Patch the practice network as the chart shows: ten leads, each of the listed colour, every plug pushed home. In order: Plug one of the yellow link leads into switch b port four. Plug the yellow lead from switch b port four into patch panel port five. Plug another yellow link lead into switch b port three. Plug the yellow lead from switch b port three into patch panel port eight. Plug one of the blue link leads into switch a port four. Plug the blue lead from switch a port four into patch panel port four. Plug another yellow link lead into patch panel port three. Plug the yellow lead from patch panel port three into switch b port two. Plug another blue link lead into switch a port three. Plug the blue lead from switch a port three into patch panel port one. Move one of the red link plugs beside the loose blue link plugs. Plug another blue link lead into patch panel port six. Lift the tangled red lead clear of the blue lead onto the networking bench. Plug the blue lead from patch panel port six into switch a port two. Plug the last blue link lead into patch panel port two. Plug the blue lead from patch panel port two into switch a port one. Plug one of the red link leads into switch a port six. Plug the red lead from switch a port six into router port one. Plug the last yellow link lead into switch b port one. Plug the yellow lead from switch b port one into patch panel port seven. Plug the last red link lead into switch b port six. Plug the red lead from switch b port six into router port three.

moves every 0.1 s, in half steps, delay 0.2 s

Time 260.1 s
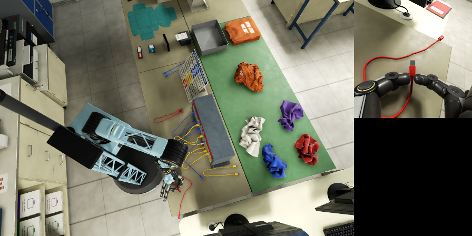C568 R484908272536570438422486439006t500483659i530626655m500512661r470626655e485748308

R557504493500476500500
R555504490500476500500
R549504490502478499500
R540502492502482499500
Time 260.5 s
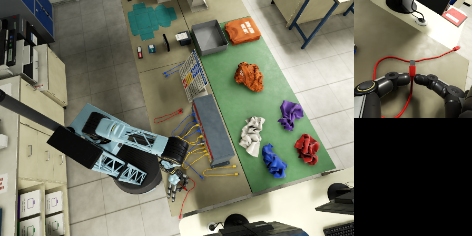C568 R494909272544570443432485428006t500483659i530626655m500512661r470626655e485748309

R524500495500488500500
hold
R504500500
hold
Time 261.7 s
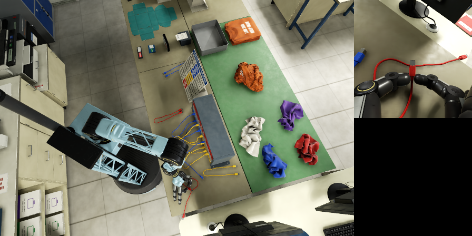C568 R502909271550570449440485421006t500483659i530626655m500512661r470626655e485747308

hold
hold
hold
hold
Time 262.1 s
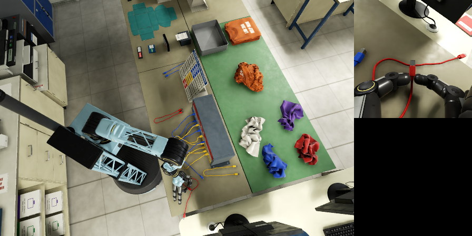C568 R502909271550570449440485421006t500483659i530626655m500512661r470626655e485747308

hold
hold
hold
hold
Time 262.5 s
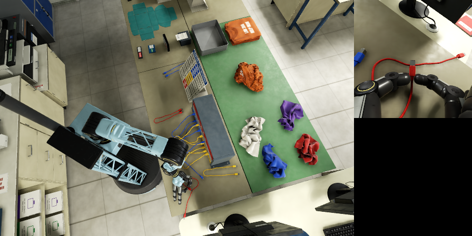C568 R502909271550570449440485421006t500483659i530626655m500512661r470626655e485747308

hold
R495500498500506500500
R491500495500514500500
R488498494500520500500
R486498493500526500500
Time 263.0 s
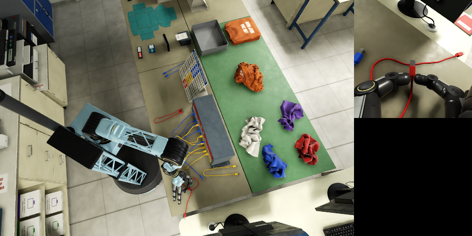C568 R501909270548570447437485424006t500483659i530626655m500512661r470626655e485747308

R483498492500528500500
R483498492500528500500
R483498492500528500500
R483500492500530500500
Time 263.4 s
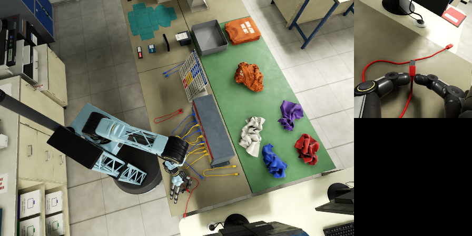C568 R497909268538570439424486437006t500483659i530626655m500512661r470626655e485747310

R483500492498530501500
R483498492498528501500
R483498492501528502500
R482498491501530502500
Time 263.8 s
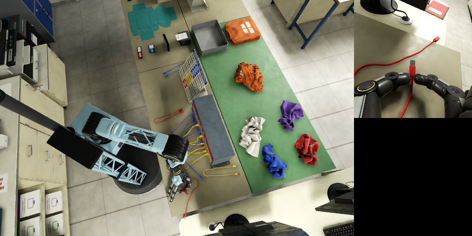C568 R494909267526569433414486451006t500483659i530626655m500512661r470626655e486746312

R484500490500530500500e499498498
R485500492498528501500
R484500490498528501500
R484500490500528500500
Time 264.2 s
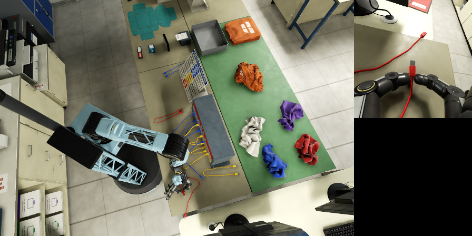C568 R490909264511570429405486472006t500483659i530626655m500512661r470626655e486745313

R484502490501528502500
R486502489501528502500
R486502489500530500500
R486502489500530500500
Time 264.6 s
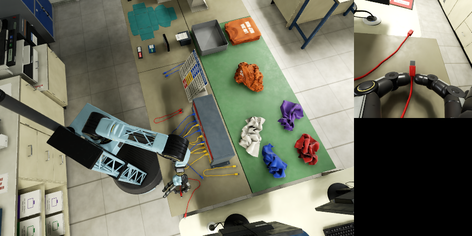C568 R487909262496570429401486491006t500483659i530626655m500512661r470626655e486746312

R485502487500528500500
R487504486501528502500
R487504486499528503500
R490504487498526501500
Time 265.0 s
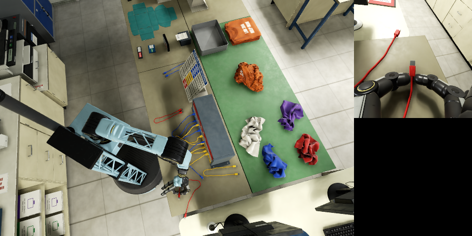C568 R483910260482570431402486512006t500483659i530626655m500512661r470626655e485747308

R491502491500522500500
R492502493500518500500
R495502494500512500500
hold
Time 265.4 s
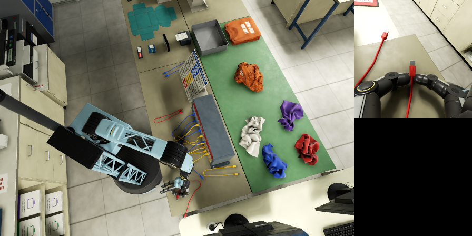C568 R481910258470570435405486528006t500483659i530626655m500512661r470626655e483749304

hold
R500498500
hold
hold
hold
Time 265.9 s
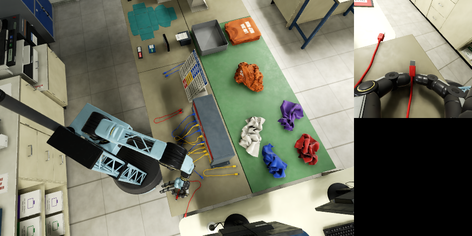C568 R481911257469570435406486530006t500483659i530626655m500512661r470626655e483749303

R499498498
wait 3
R498506496
R497514493
R496516491
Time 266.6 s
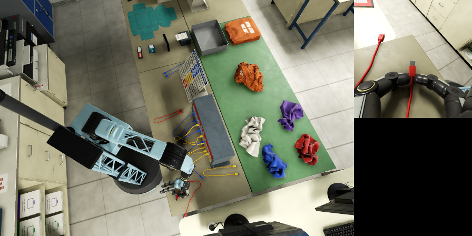C568 R481910257469570435406486530006t500483659i530626655m500512661r470626655e483749303

R498512492
R499506494
hold
hold
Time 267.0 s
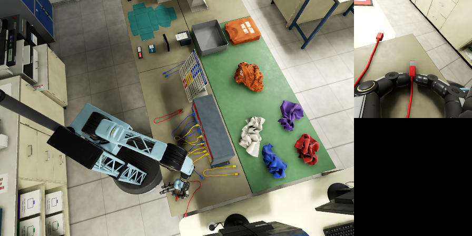C568 R481913255469570435406485530006t500483658i530626655m500512661r470626655e483751302

Rt500505497m500492496
Rt500500501m500499500
Rt500499500m500501500
R498500501
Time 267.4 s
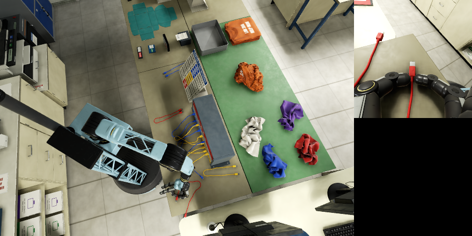C568 R480913255469570435406486530006t500483658i530626655m500512661r470626655e483752302

Rt500498500m500502500
Rt500497500m500504500
Rt500495500i500499501m500507500r500499501
Rt500495499m500506499
